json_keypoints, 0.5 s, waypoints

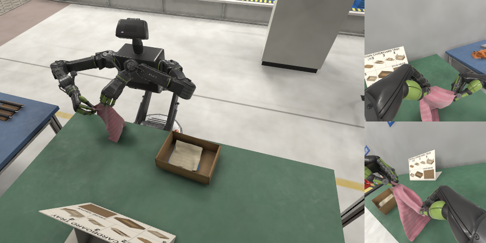R 494 -59 172, -12 85 -52, 98 18 7, 0, tips 14 42 126, 20 52 126, 3 48 126, -12 47 122, -27 49 110. L 506 35 263, 17 -49 -85, -98 2 -21, 0, tips 13 -40 125, 20 -52 126, 4 -51 126, -12 -47 122, -28 -49 109. Base. Camera 1189 666 1014, -65 -22 -73, -30 95 -2
{"right": {"points": [508.6, -160.4, 234.5, 484.3, -60.8, 171.4, 503.9, -57.2, 172.7], "thumb": [14.0, 41.6, 125.7], "index": [20.3, 52.0, 126.0], "middle": [3.0, 47.7, 125.7], "ring": [-12.1, 46.5, 121.8], "little": [-27.2, 48.9, 109.6]}, "left": {"points": [485.4, 93.7, 365.6, 496.4, 34.9, 261.1, 516.0, 34.5, 265.3], "thumb": [13.3, -39.9, 124.9], "index": [20.3, -51.9, 125.9], "middle": [4.1, -50.9, 125.9], "ring": [-12.5, -47.0, 122.0], "little": [-27.8, -48.9, 109.4]}, "base": [0.0, 0.0, 0.000]}

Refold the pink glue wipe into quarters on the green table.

{"right": {"points": [498.3, -169.3, 306.8, 490.3, -81.3, 225.0, 510.0, -79.0, 228.0], "thumb": [17.2, 63.9, 117.7], "index": [19.5, 38.5, 121.1], "middle": [4.2, 42.2, 123.1], "ring": [-12.1, 47.2, 121.8]}, "left": {"points": [484.9, 94.7, 367.9, 497.9, 34.3, 264.5, 517.4, 34.0, 269.1], "thumb": [16.1, -57.8, 118.3], "index": [19.6, -39.7, 120.9], "middle": [4.0, -46.4, 123.4], "ring": [-12.5, -46.8, 122.0], "little": [-27.7, -48.8, 109.4]}, "base": [0.1, -0.4, 0.000]}
